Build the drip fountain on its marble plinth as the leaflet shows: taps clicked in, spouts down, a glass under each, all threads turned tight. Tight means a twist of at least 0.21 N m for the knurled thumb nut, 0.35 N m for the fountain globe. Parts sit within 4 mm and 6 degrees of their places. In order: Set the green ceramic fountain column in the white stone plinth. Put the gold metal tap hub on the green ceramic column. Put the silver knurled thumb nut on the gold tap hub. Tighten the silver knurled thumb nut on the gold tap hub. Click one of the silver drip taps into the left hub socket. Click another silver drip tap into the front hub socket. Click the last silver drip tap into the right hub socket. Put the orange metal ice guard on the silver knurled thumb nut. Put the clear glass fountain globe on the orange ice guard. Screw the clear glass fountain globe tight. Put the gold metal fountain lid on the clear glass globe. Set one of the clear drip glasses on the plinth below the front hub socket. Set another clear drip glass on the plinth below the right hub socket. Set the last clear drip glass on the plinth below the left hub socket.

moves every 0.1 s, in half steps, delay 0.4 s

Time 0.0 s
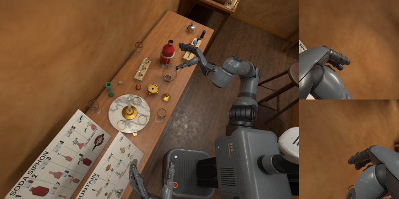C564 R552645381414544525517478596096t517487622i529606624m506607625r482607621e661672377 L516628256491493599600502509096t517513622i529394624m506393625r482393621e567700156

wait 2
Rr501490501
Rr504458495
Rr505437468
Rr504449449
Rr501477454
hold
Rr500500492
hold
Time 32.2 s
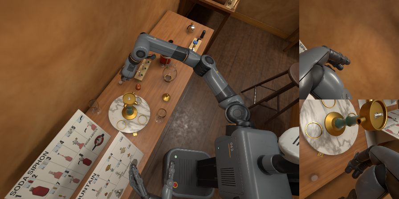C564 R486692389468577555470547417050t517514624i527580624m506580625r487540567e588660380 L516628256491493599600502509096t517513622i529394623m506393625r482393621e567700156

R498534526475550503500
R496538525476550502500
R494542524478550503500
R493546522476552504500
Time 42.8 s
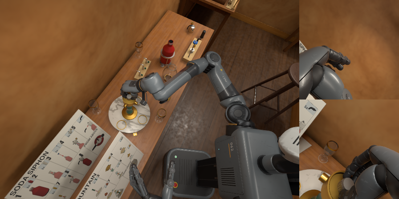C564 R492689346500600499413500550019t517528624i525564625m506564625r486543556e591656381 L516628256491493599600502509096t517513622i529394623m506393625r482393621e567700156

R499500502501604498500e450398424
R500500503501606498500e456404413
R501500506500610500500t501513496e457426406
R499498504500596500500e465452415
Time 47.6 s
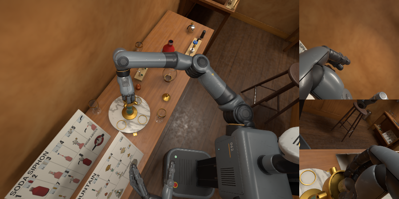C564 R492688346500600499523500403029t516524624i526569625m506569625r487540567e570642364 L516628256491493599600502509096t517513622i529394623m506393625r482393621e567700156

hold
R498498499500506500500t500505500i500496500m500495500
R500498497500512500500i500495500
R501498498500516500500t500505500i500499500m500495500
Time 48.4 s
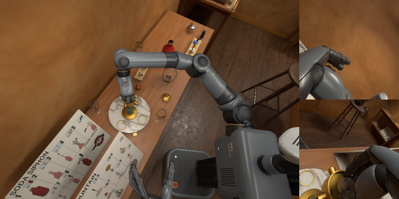C564 R492689346500600500517500401022t516527624i525566625m506565625r487540567e571642365 L516628256491493599600502509096t517513622i529394623m506393625r482393621e567700156

R504498498499606502500t505529488i499484494m500487494r500500497
R504498498499598502500t505529487i499483494r500500497
R501498498499590502500t505528488r500500497e561480517
R501498498500586500500t505526490i499485495r500500497
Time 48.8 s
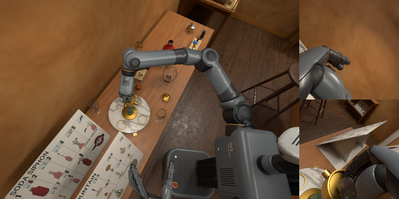C564 R492689346501600500469501405018t516530623i525566625m506563624r487540565e581640372 L515628256491493599600502509096t517513622i529394623m506393625r482393621e567700156

R501498496502586501500t505525490m500489495r500500497
R501498496500586503500t505523491i499486495
R500498497500590503500t504522492i499487496m500490496r500501498
R498498496500594500500t504521492m500491496r500501498
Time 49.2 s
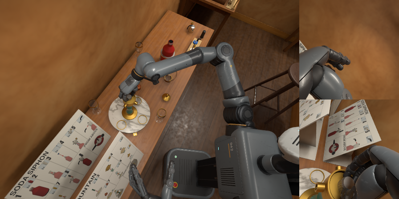C564 R492689346501600500413501450017t516531623i525566624m506563624r487540561e597635378 L516628256491493599600502509096t517513622i529394623m506393625r482393621e567700156

R498498496500600500500t504522492e456484478
R497498498502606501500m500490496r500501499
R497498498503608500500t504525491i499486496m500489496
R496498499503608500500t504526490i499485495m500489495r500501499e418480446
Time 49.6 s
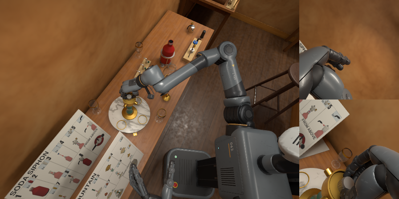C564 R492689346500600499401500515018t516530623i525566624m506563624r487541558e601634379 L516628256491493599600502509096t517513622i529394623m506393625r482393621e567700156

R496498499503608500500
R496498502501608498500t505525491i499487496
R496498502501608498500m500490496e424496431
R496500502501606498500e433482417
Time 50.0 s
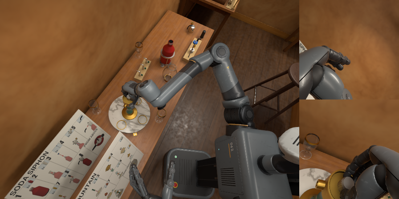C564 R492689346500600499441501581017t516530623i525565624m506563624r487542557e589631373 L516628256491493599600502509096t517513622i529394623m506393625r482393621e567700156

R498500503501606498500e441470403
R499500504501608498500t505523491m500491496e444476396
R496498505501604498500t505523492i499488496e450498408
R496496505501598498500e457526431
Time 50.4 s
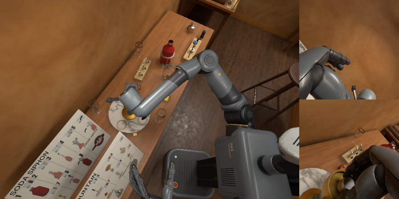C564 R492689345499600499517501599017t516530623i525565624m506563624r486543556e572629360 L516628256491493599600502510096t517513622i529394623m506393625r482393621e567700156

R499496504500572500500t505524491i499487496e468524453
R499496504502534501500t505525491m500490496
hold
R499496504500502500500
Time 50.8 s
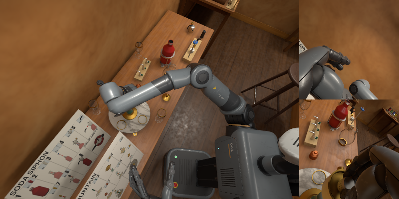C564 R492689345500600499581501558018t516530623i525565624m506563624r486543556e560625340 L516628255491493599600502510096t517513622i529394623m506393625r482393621e567700156

hold
hold
R500500503
hold
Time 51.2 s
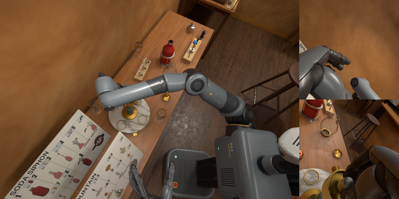C564 R492689345499600500593501537018t516530623i525565624m506563624r486543556e556628334 L516628256491493599600502509096t517513622i529394623m506393625r482393621e567700156

R500500503
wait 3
R500500503
hold
R500500503500498500500t504518494i499490497m500493497
R500498503500492500500t501505499i500497499m500498499
R499496504500478500500t500499500i500501500m500501500
R499496504500442500500t500499500i500501500m500501500
R499498504500408500500t500499500i500502500m500502500e542448530
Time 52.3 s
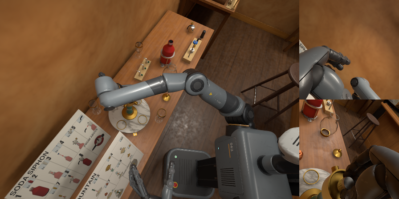C564 R492689345499600500593501537018t516530623i525565624m506563624r486543556e556629334 L516628256491493599600502509096t517513622i529394623m506393625r482393621e567700156

R502498501500394500500t500498500i500502500m500502500
R501498498500392500500m500502500
R501500498500392500500t500499499i500500499e564476570
R501500498500392500500i500499500e567502590
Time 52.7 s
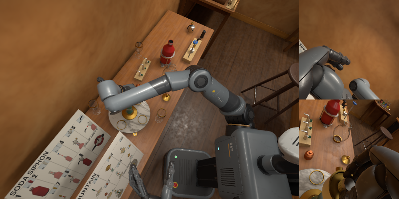C564 R491689345499600500577501563022t516527623i525567625m506565624r486543556e559625336 L515628256491493599600502509096t517513622i529394623m506393625r482393621e567700156

R503498500500392500500
R502498501499392502500i500500501m500501500r500499504
R503500500499392502500t500499501i500501500r500498506
R503500500499392502500r500499505
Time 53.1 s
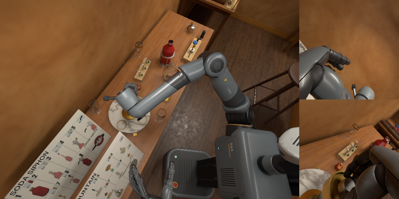C564 R491689345500600500506500600026t516525623i525568624m506567624r486543556e571616347 L516628256491493599600502509096t517513622i529394623m506393625r482393621e567700156

R502500501500394500500m500501500r500499505e572548564
R500500503500396500500t501500500
R501500506497402500500
R499500504497410500500r500500502
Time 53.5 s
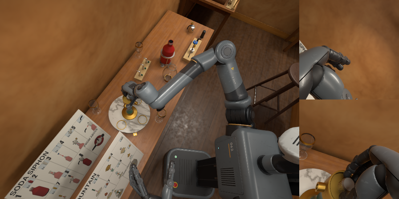C564 R492688345500600500431500573027t516524623i525568625m506568624r487541561e588620366 L516628256491493599600502509096t517513622i529394623m506393625r482393621e567700156

R499500504499416502500
R499500504500420500500r500500502
R499498504498420499500e478520503
R496498502498416499500e458536502
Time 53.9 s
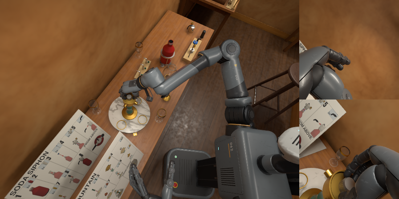C564 R492689346500600500400500504028t517524623i526569624m506569624r487540564e600629376 L516628256491493599600502509096t517513622i529394623m506393625r482393621e567700156

R499500502498410499500
R499502502498402499500
R498500499500396497500
R498500499498394496500
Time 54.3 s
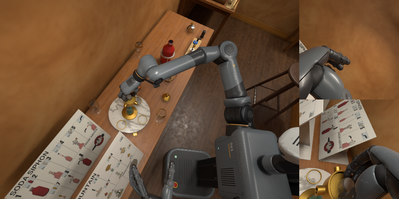C564 R492688346499600501417500445028t517524623i526569624m506569624r487540567e599632377 L516628256491493599600502509096t517513622i529394623m506393625r482393621e567700156

R498500499498392496500
R501500498500420497500
R501500498500464497500
R504500501
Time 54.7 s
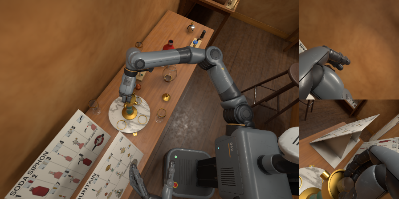C564 R492688346498600501477500403028t517524623i526569624m506569624r487540567e585638374 L516628256491493599600502510096t517513622i529394623m506393625r482393621e567700156

hold
hold
hold
R498502499501506498500t500502500i500497500m500497500
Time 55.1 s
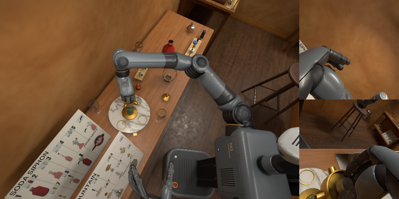C564 R492688346499600499523499403028t517524623i526569624m506569624r487540567e570643364 L515628256491493599600502510096t517513622i529394623m506393625r482393621e567700156

R498502499501512498500t500504500i500496500m500495500
R500500500498516499500i500496500
R502500501498524499500t500504500i500501500m500496500
R502500501500554500500t501506499i500497499m500497499e549482535
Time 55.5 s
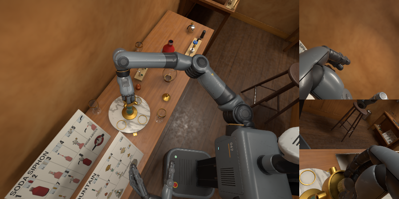C564 R492689346500600499522500403028t517524623i526569624m506569624r487540567e570643364 L516628256491493599600502509096t517513622i529394623m506393625r482393621e567700156

R502500501502588501500t503522493i499488497m500490496r500500498
R503498500502604501500t505535484i498480493m500484492r500500497
R504498498499606502500t506538482i498479492m500483491
R504498498499600502500t506538482i498477491m500481491r500500497e578476527
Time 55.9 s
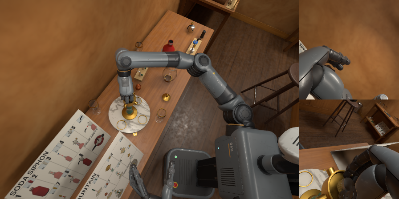C564 R492689346501600500505500400022t517527623i525567625m506564625r487540567e572643366 L516628256491493599600502509096t517513622i529394623m506393625r482393621e567700156

R502498497502594501500t507537482m500482491r500500497
R502498497502588501500t507534484i498479492m500483492
R501498496499586502500t507531487i498482494m500485493r500500497
R500498497499586502500t506527489i499484495m500487494
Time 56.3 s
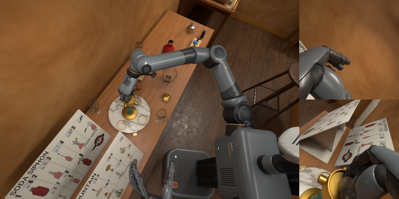C564 R492689346501600500434501425017t515531622i525566624m506563624r487540564e590638376 L516628256491493599600502509096t517513622i529394623m506393625r482393621e567700156

R501498496502590501500t506524491i499486496m500489495r500501497
R499498494502596501500t504520493i499488496m500491496e473488486
R496498495502602501500t504518494i499487496m500491497r500501498
R495498496502606501500m500492497r500501498
